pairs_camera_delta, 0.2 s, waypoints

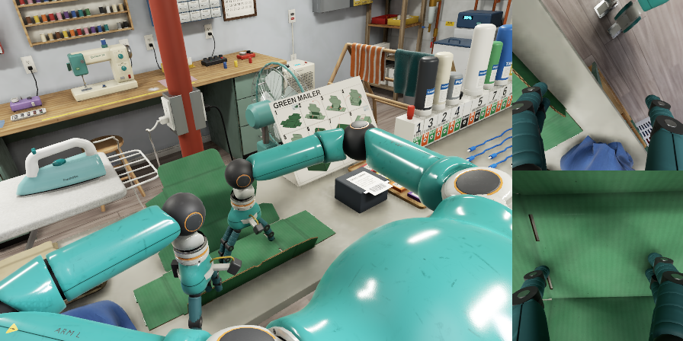R -22 208 972, 7 85 52, -84 33 -44, 126, tips 0 -75 145, 12 75 146, -12 74 146. L -97 280 706, 10 89 45, -8 46 -88, 126, tips 0 75 145, 12 -74 146, -12 -74 147. Base. Camera 674, -9 -86 -49

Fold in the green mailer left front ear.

R: position x=+2 y=+9 z=+5 rotation rx=-0.5 ry=-0.5 rz=+0.0 grip=-8 thumb thumb_x=+0 thumb_y=+11 thumb_z=+3 index index_x=+0 index_y=-9 index_z=+3 middle middle_x=+0 middle_y=-3 middle_z=+2 | L: position x=-11 y=+14 z=-3 rotation rx=-2.0 ry=+3.3 rz=+2.7 thumb thumb_x=+0 thumb_y=+0 thumb_z=+0 index index_x=+0 index_y=+1 index_z=+0 middle middle_x=+0 middle_y=+1 middle_z=+0
